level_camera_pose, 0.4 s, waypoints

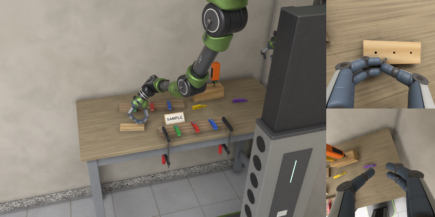R 571 731 1675, -8 87 49, 100 6 6, 25, tips 0 -22 145, 12 20 146, -12 21 146. L -146 1023 1471, -12 93 -34, -99 -10 5, 0, tips 0 8 128, 12 -8 131, -12 -5 129. Base. Camera 1038, 0 53 85, 100 1 0
R643683669492587549600506506025t500500500i500500500m500500500 L464756618488593466401490505000t500500500i500500500m500500500 B500500500

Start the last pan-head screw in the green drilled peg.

Ri500499500 L464755618488593465401490505000t500498499i500503498
